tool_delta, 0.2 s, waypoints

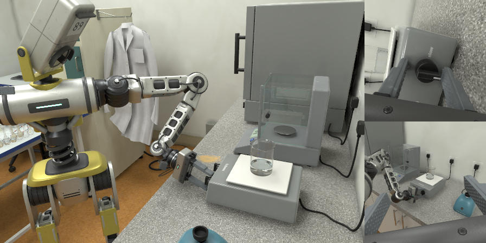R -460 181 683, 98 7 20, 21 -27 -94, 110. L 61 546 801, 79 28 -55, -26 96 11, 50. Camera 600, -2 38 92, 100 4 0

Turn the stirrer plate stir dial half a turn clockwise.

R500500500 L499501488500500500500
